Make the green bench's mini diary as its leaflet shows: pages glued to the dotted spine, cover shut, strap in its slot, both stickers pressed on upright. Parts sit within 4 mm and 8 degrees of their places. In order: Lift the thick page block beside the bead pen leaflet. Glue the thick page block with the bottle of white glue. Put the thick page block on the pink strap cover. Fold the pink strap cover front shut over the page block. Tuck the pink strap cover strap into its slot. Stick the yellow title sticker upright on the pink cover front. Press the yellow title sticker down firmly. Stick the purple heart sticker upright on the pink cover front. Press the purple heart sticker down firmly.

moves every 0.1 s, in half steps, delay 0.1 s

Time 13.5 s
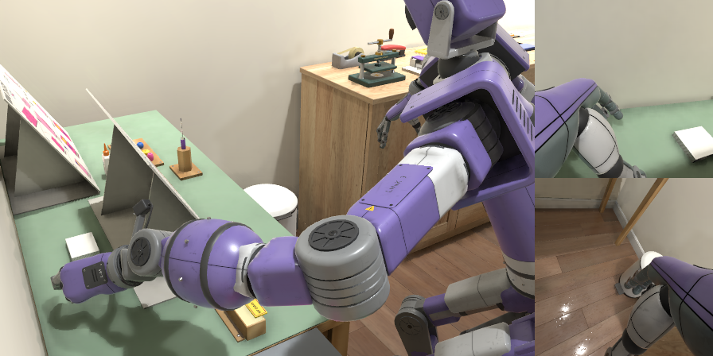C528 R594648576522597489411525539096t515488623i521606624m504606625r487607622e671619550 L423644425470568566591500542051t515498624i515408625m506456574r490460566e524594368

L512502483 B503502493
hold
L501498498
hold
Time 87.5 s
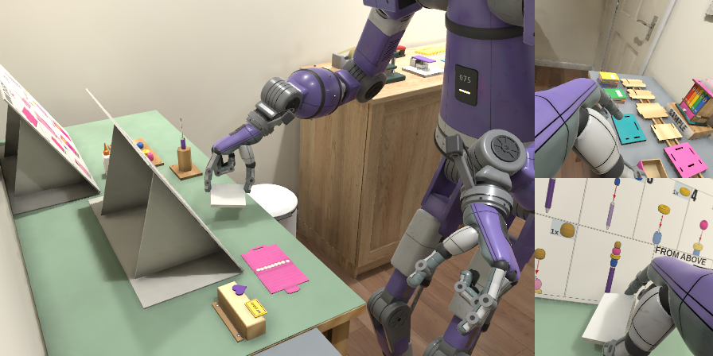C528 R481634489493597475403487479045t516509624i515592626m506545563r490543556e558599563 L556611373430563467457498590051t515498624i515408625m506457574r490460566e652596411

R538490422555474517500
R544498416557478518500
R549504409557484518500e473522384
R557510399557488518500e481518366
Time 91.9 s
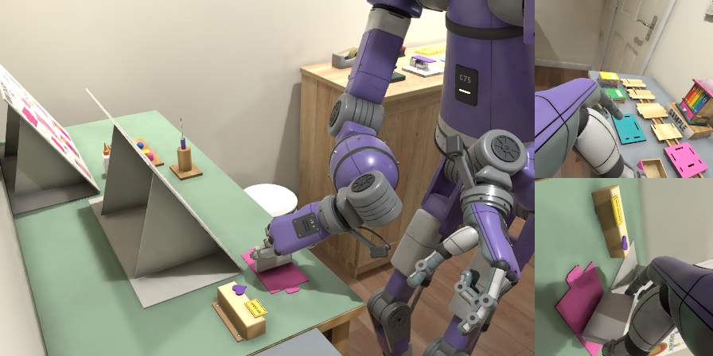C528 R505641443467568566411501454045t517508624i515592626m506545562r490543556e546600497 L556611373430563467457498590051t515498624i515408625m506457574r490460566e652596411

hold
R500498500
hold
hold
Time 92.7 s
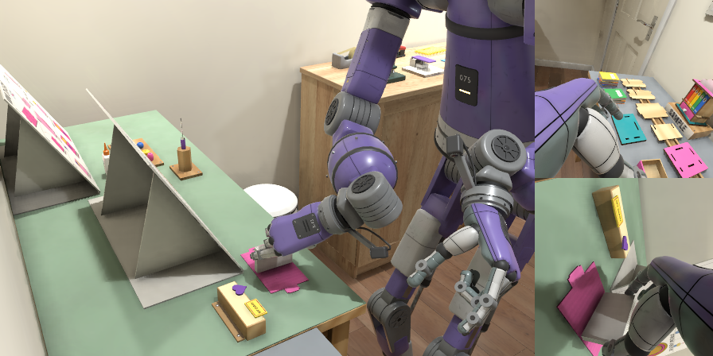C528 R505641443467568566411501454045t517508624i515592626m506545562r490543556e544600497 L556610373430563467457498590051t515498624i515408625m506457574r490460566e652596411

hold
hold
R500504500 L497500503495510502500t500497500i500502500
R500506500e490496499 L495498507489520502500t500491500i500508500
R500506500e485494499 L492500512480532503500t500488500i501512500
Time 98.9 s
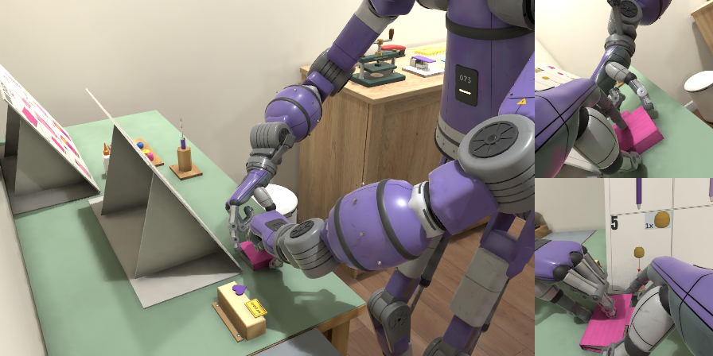C528 R496645459532575442412501452051t516504624i514596625m506545563r490543556e539594561 L501647448480591537542542420021t515478624i515426626m506456574r490460566e576573391

R514476543514500507500t500492500i501504500m500501507r500497507 L499504504487500493500i500501499
R530486547521502512500t499498500i500499500m500500506r500499506 Li500501499
R536492536524502515500t500501500i500498500m500500505r500500504 Li500502500
R533500520524500515500m500499504
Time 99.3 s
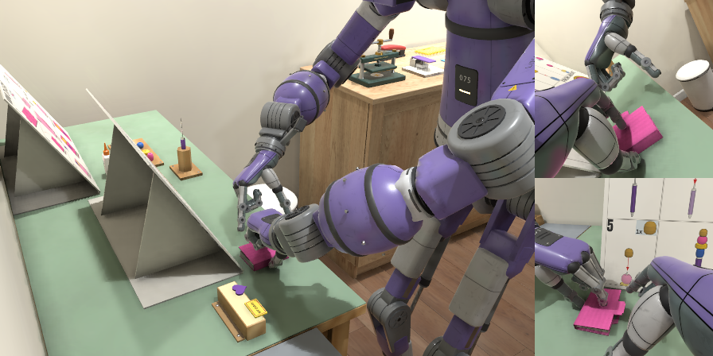C528 R500641469526584452412500453064t515494624i515601625m506544571r490540564e544591569 L501648448484594530544534417020t515477624i515427625m506456574r490460566e572568391

R524508498523500512500r500500501 Lt500502500
R517514483522500510500r500500501
R508510484513500507500
Lt500503500
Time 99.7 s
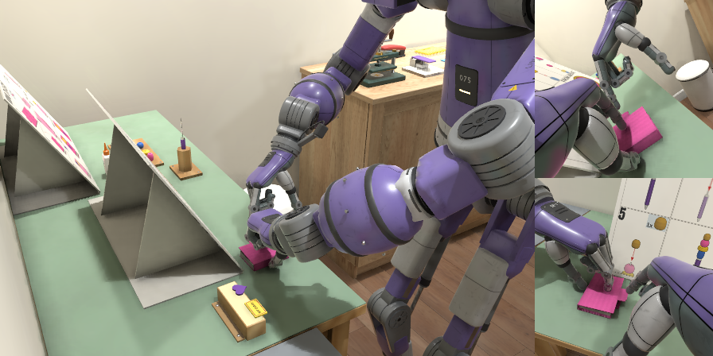C528 R505643469518592466411500453062t515494624i515599625m506543574r490540566e549595566 L501648448484594530544534417020t515477624i515428625m506456574r490460566e572568391

hold
hold
R496506499500492500500
R494512500500486500500 Lt500503501
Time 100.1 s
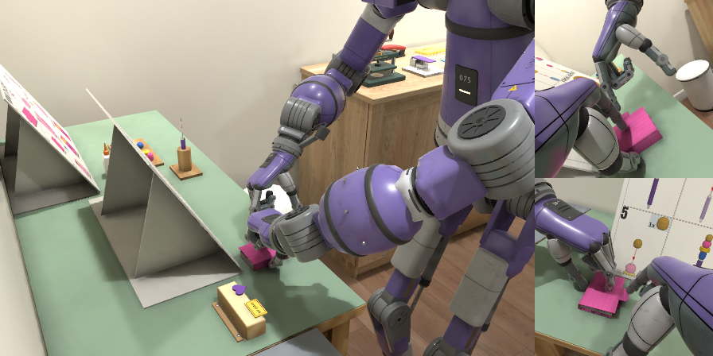C528 R505643468518593467412500453062t515494624i515599625m506543574r490540566e550596565 L501648448484594530544534417021t515478624i515428625m506456574r490460566e572568391

R493514502500490500500
R499516502
R501518498
R501516498
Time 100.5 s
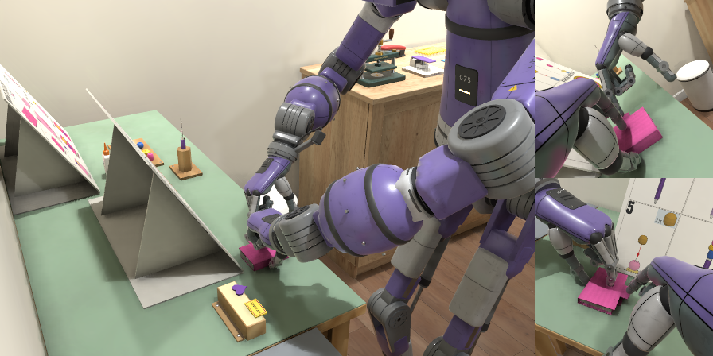C528 R504647469520593468415500447062t515494624i515599625m506543574r490540566e547595565 L501648448484594530544534417020t515478624i515428625m506456574r490460566e572568391

R500514500
R500514500 Li500499500
R501512498 L501502503502492501500t500504501i500499500
R503506497i500499501 L501502504504486501500i500500499
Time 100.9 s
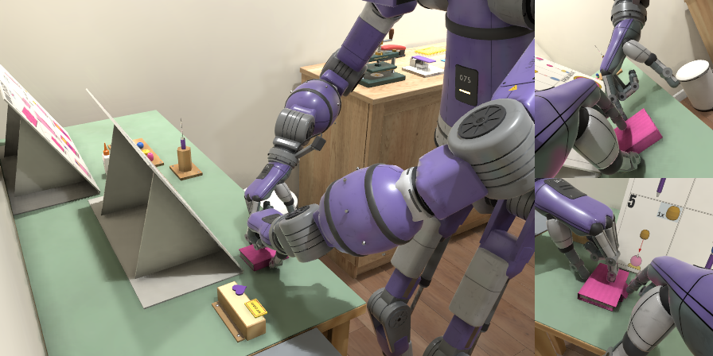C528 R504649468520593468415500448062t515494624i515600625m506543574r490540566e548595565 L501647448484594530544534417021t515478624i515428625m506456574r490460566e572568391

L501502504504490501500i500501500
R501500498
R497500503 L501504503t502502500
R492498510i501498500
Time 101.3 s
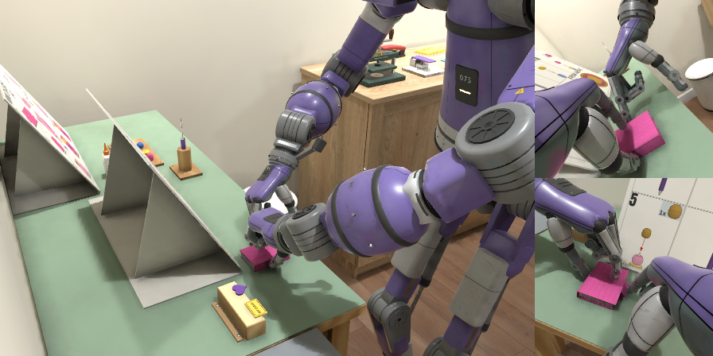C528 R505650468520593468415500448062t515494624i515599626m506543574r490540566e548595564 L501647449482593530549536421022t514480625i515428625m506456574r490460566e574568390

R492496512 Lt502501500
R494494511
R495496507i500501499 Lt503501500
hold
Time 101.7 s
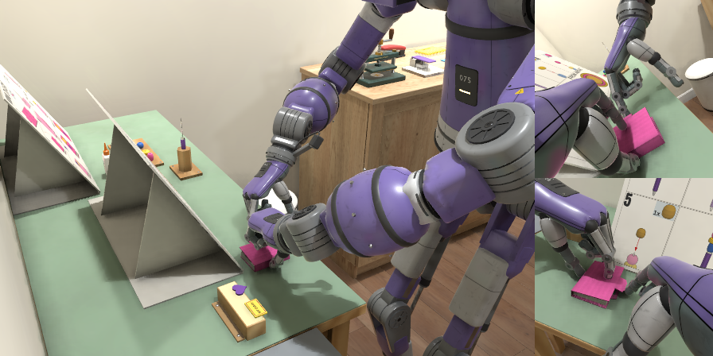C528 R503649470520593468415500448061t515494624i516597626m506543574r490540566e547594566 L501647449481593530549536421022t514480625i515428626m506456574r490460566e574568389

Lt503500500
Ri500501500
Lt503500500
hold
hold
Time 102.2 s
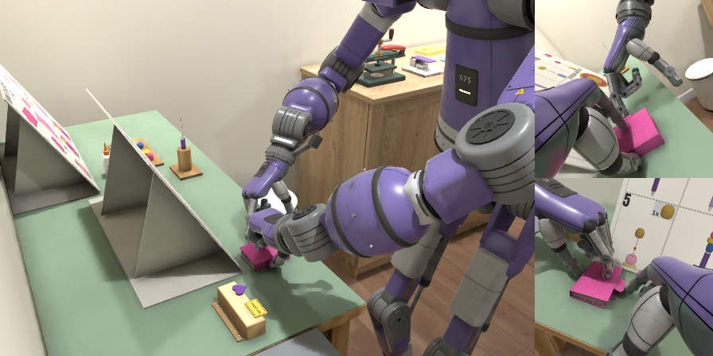C528 R503649471520593468415500448062t515494624i515599625m506543574r490540566e547594566 L501647449481593531549536421022t515479624i515428626m506456574r490460566e574568390

hold
hold
R501500498
R504498495500498500500 Lt501500500
R505500493
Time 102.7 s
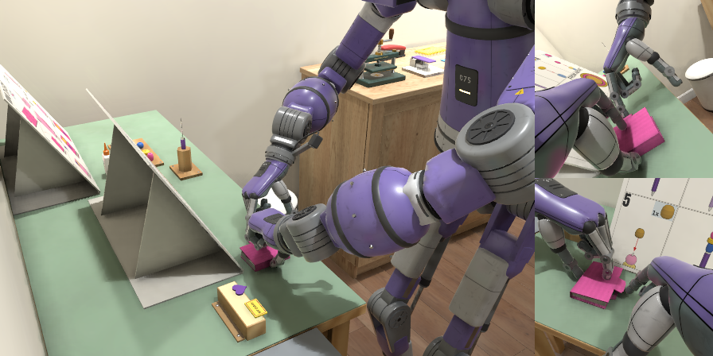C528 R503649471520593468415500448062t515494624i515599625m506543574r490540566e547594566 L501647449481593531549536421021t516479624i515428626m506456574r490460566e574569390

R505502493
R505502491 Lt500500501
R505502491
R505502491
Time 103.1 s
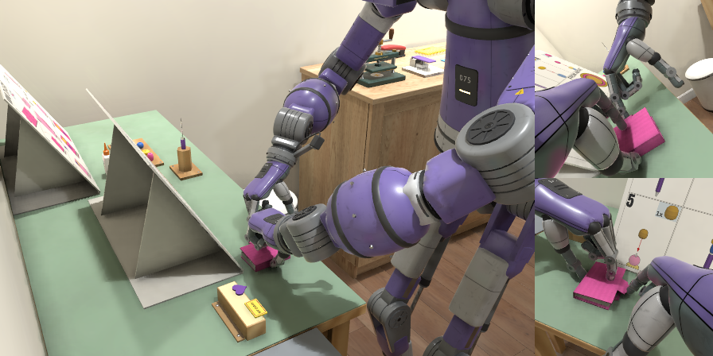C528 R504649469520593468415500447062t515494624i514599625m506543574r490540566e547595565 L501647449481593531549536421021t516479624i515428625m506456574r490460566e574569390

R505502491 Li499500499
R505500491i502500501
R504500495
R501502496
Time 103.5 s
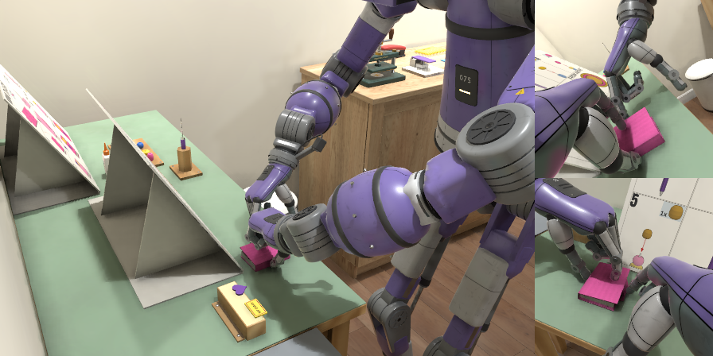C528 R505649468520593468415500447062t515494624i515599625m506543574r490540566e548596564 L501647449481593531549536421021t516478625i515428625m506456574r490460566e574569389

Ri501500500 Lt499501500i500500501
hold
hold
Lt499501499
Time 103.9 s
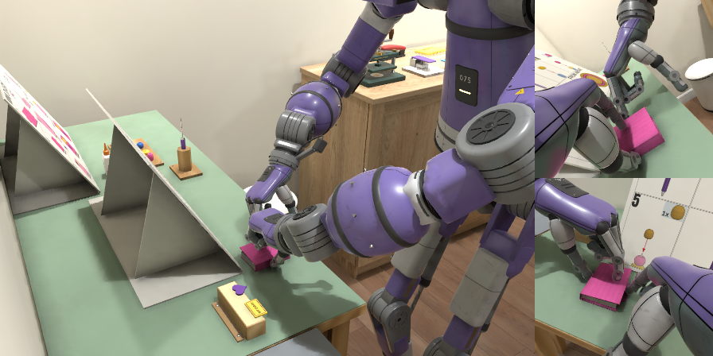C528 R505650467520593468415500447062t515494624i515599626m506543574r490540566e548596564 L501647449482593531549536421021t516478625i515428625m506456574r490460566e574568389

hold
R500498500500498500500 L499504504496498499500
L498504506491496495500i501501500
R501500498500498500500 L498504506489498494500
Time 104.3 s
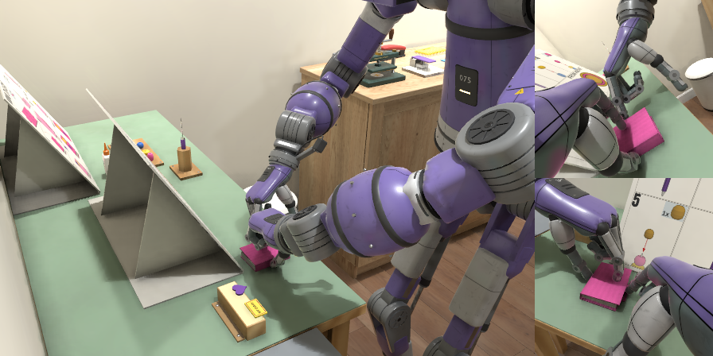C528 R505650467520593468416500447062t515494624i515599626m506543574r490540566e548596564 L501648449482594529550535421021t515478624i515428626m506456574r490460566e574568389

L499504504489500494500t500500501
L499504502491500495500
R501500498 L499504502493500495500i500502499r500500499
R501500496 L499506502495500496500i500502500m500500499
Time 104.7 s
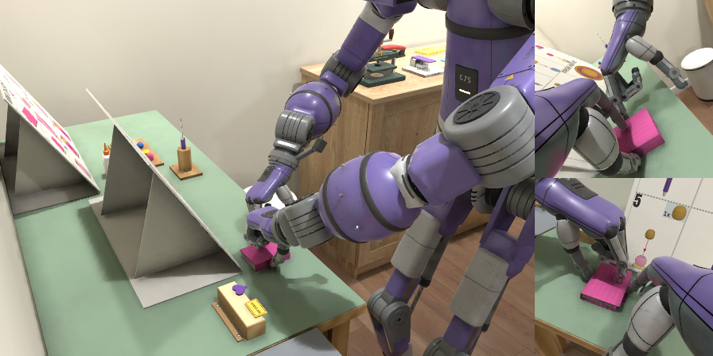C528 R505650467520593468416500446062t515494624i515599626m506543574r490540566e547596564 L501648449485596522552527419022t515480624i515428625m506456574r490460566e569563390

R502500494i501500500 L500506500497500497500i500503500
Ri501500500 L500506500r500500499
R504500495 L500508500496500499500m500500499
R504500495
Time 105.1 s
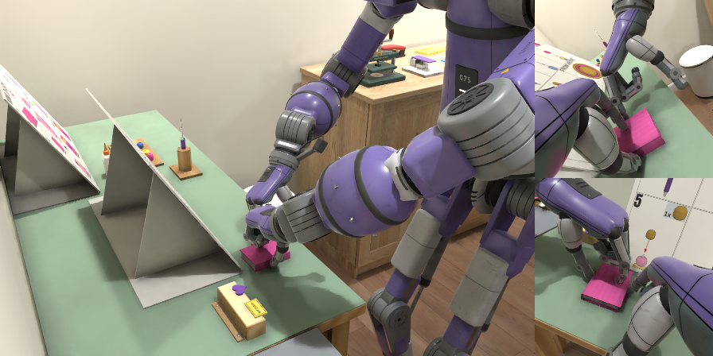C528 R505650467520593468416500446062t515494624i514599625m506543574r490540566e547596563 L501647449487597520553524419022t515480625i515429625m506456573r490459565e568561391

R504500495 L502508501497500497500
R503500492i503500500
hold
R505500493i504500500 L500510500496500499500
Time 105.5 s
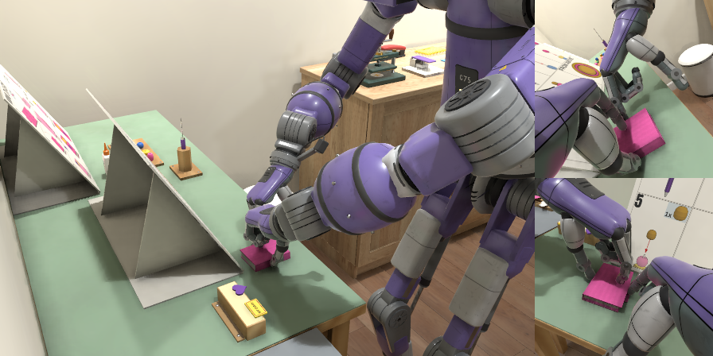C528 R506650466520593468416500447062t515494624i513599625m506543574r490540566e548596563 L501647449488597519553523418022t515480625i515429625m506456572r490459565e567560391

Ri505500501
Li500501500
Ri506499501
L502510501
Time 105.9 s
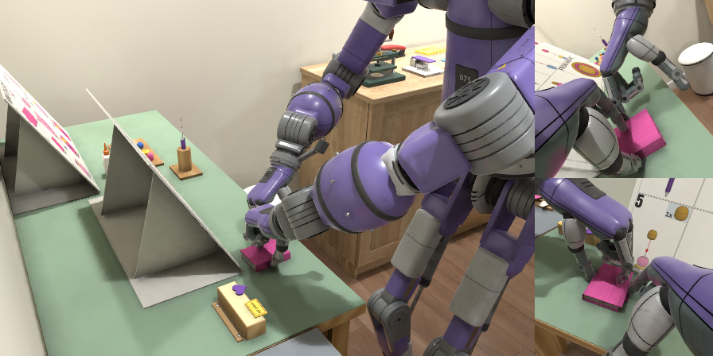C528 R506650466520593468415500447062t515494624i513600625m506543574r490540566e548597562 L501647449488597519553522418023t515481625i515431625m506456572r490459565e567560391

hold
R501498496
R495496507 L501506503i500498500m500500501
R488492521i505499501e481478523 L501502503t501500500i500495501r500500501
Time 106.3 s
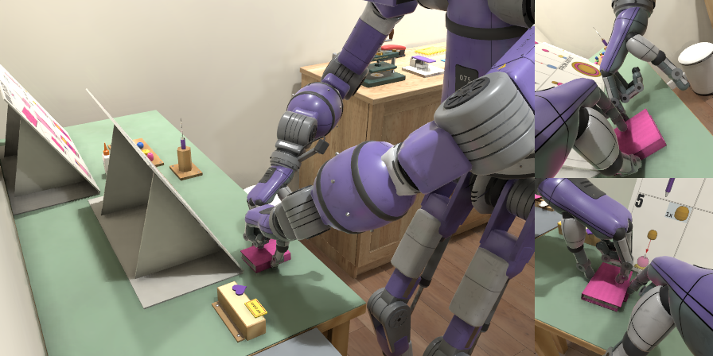C528 R506650466520593468415500447062t515494624i515599625m506543574r490540566e548597562 L501647449488598518553522418023t515482625i515431625m506456572r490459565e567559391

R484484535i503499501 L501496503t501502500i500493501m500500502
R479478548i499500500 L501490503i499493501
R474466569i496500500 L503486497508500503500i500496500r500500501
R469452589 L505488491516500510500
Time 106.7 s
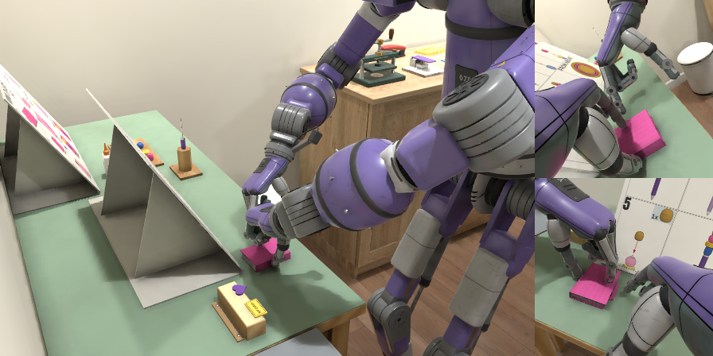C528 R502646473520593468416500446062t515494624i519599626m506543574r490540566e545591569 L501646450488598518553521418027t515483625i515424626m506457574r490460565e566558391

R469450595 L512488485523502514500
R468450591 L517484476529500519500
R476462568 L521478465528500518500
R485476543 L525474458524500517500
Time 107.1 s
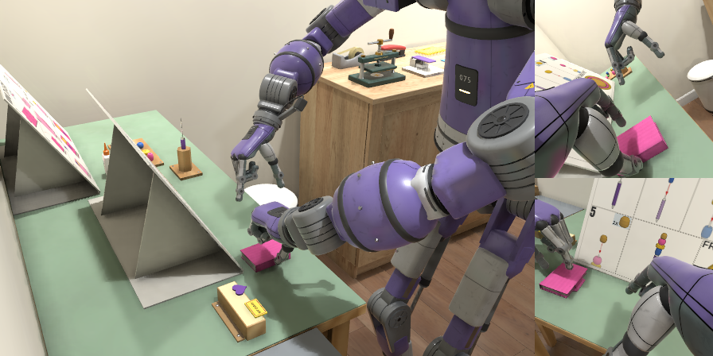C528 R496636493520593468416500446062t515494624i515599626m506543574r490540566e539570586 L503643447479592533550539423029t516483625i515423626m506456574r490460566e578567386

R492488523 L523476466519500513500
L517486476511500506500
L508492488506500502500
hold
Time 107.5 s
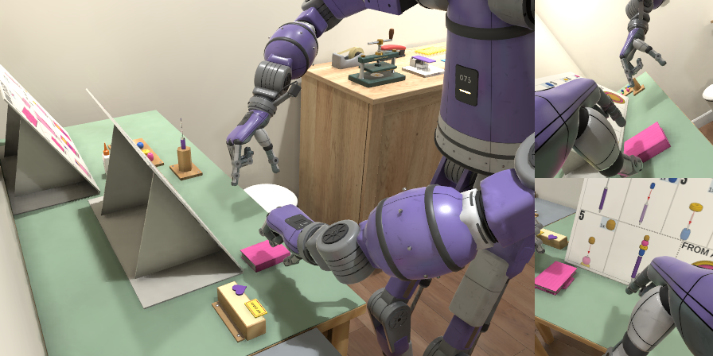C528 R494632499520593468416500446062t515494624i515599626m506543574r490540566e537560589 L507637440471584545546554429029t516483625i515423626m506456574r490460566e589572382

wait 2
Lt499501500i499499500
Lt499507501i499492501
Lt499517501i499482501
Lt500524499i500476499
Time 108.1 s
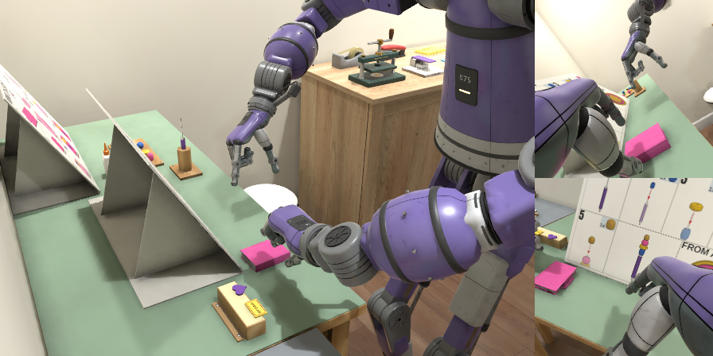C528 R494632499520593468416500446062t515494624i515599626m506543574r490540566e537561589 L508637440471584546545555430036t515488626i514418626m506456574r490460566e590572381

Lt501521497i501481497
hold
hold
hold
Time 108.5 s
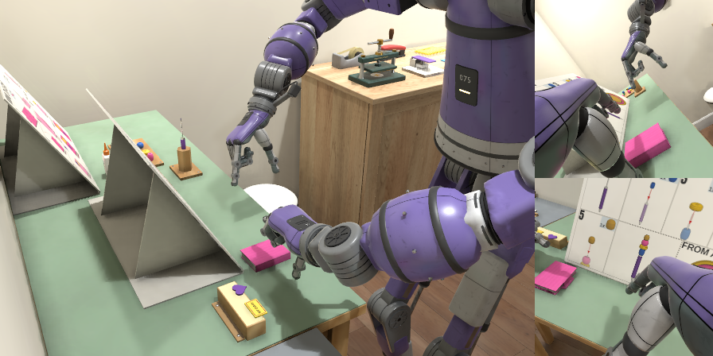C528 R494632499520593468416500446062t515494624i515599626m506543574r490540566e537561589 L508637440471584546545554430070t515511623i515395624m506456574r490460566e590572381

hold
hold
L499492497499490496500t500490501i500505501
L498484493497476490500t500485501i500511501
L495478483495462485500t500485498i500512501
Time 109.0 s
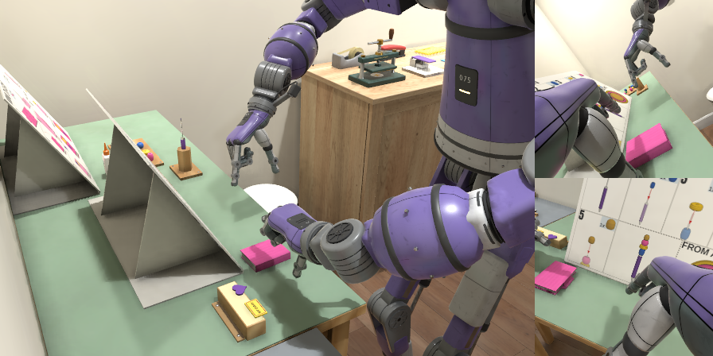C528 R493632499520593468416500446062t515494624i515599626m506543574r490540566e537561589 L507636439470585544551553432064t516507624i515398625m506456574r490460566e590571381

L492476476496452482500t500488493i500513495
L487478466495446477500t500488485i500513487
L482484455494442475500t500490485i501513483
L480490448493442476500t501490489i501510487
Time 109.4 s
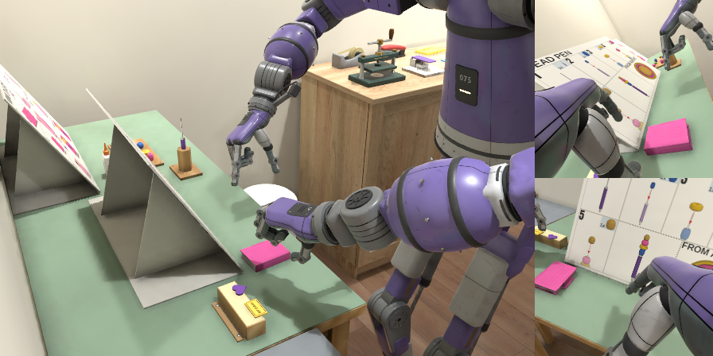C528 R494632499520593468416500446062t515494624i515599626m506543574r490540566e537561589 L504631431471592527583538460033t516486611i516420613m506456574r490460566e592559374

L481496447493442476500t500495495i501509494
L481502447493442476500i500503499e469466504
L481506447492440474500e464476511
L480512448492442474500t500496499i500502499m500500499r500500499e456482516
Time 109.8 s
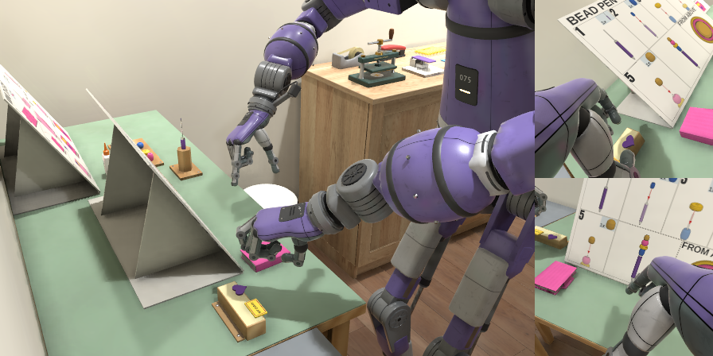C528 R494632499520593468416500446062t515494624i515599626m506543574r490540566e537561589 L501631420478597513597522495025t516481606i516427607m506456574r490460566e587552373

L480516455493442476500t500499500i500502500m500500499r500501500e452490523
L482520462493444476500t500499500i500502500
L485524471493450478500t501496500i501505499m500500498r500500498
L489520483495464483500t501499500i500500501m500500501r500499500
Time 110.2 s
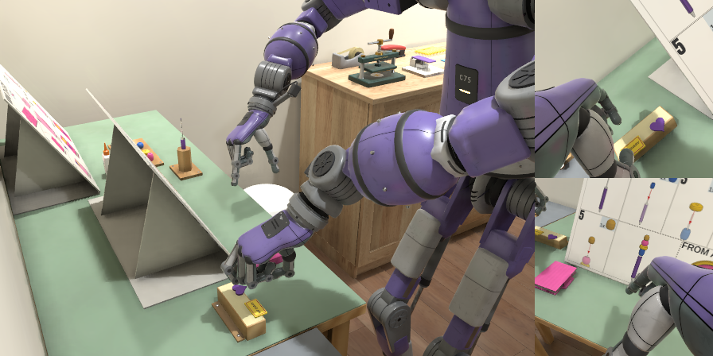C528 R493632499520593468416500446062t515494624i515599626m506543574r490540566e537561589 L497636409495600502592504540021t516479606i517429607m506456573r490460566e576550380

L494514494498474489500t501496499i501504499m500500499r500499499
L497508497498486495500t500501501i499498501m500500502r500500501
Lm500500501
Lt500501501
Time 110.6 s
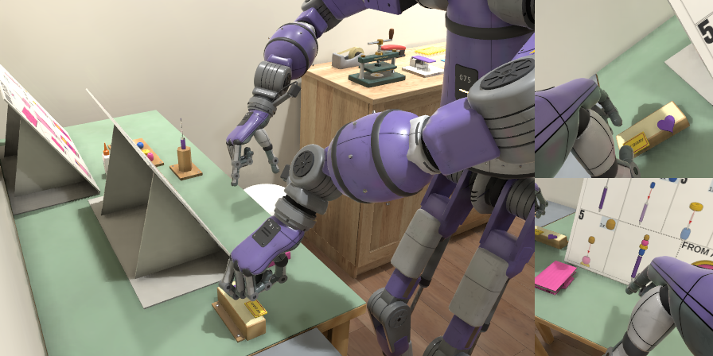C528 R494632499520593468416500446062t515494624i515599626m506543574r490540566e537561589 L497638408500600500586500551018t517477606i517430607m506457574r490460565e572552383

L499500502i500499500
hold
hold
L500516500
L499532497e495514509
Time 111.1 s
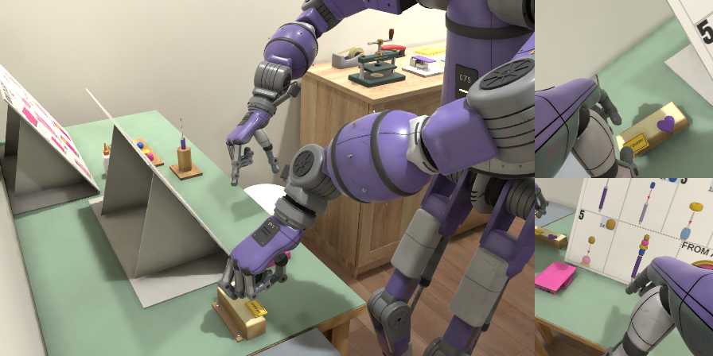C528 R494632499520593468416500446062t515494624i515599626m506543574r490540566e537561589 L497638408500600500586500551020t517477607i517429608m506457574r490460566e572552383

L499534497
L501532498
L500524500
L500516500
